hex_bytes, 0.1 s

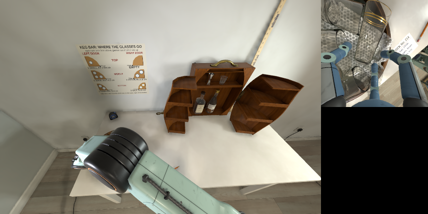R -235 706 249, 38 90 24, 49 2 -87, 61, tips 0 -66 147, 21 13 147, -21 12 146. Base. Head -3 43. Camera 784, 0 68 73, 100 0 0

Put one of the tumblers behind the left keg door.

8137E17C07CE79D93691D800800800800800800800800800800800800800800
